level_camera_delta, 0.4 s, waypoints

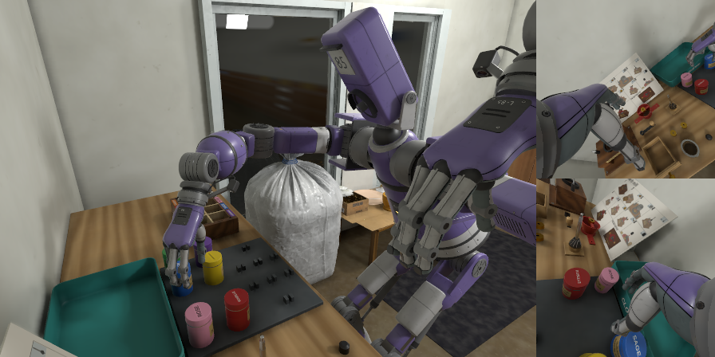R -175 413 547, 1 100 0, -29 1 -96, 65, tips 15 7 125, 24 87 126, 6 87 126, -10 40 66. L 176 169 271, 0 100 0, 93 0 37, 96, tips 15 12 123, 21 -106 124, 4 -106 125, -13 -107 122. Base. Camera 528, -1 36 93, 100 3 0

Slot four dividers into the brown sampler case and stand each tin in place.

R525509414499500501501i500500500m500500500r500500499 L500500500500500500500 B500500500
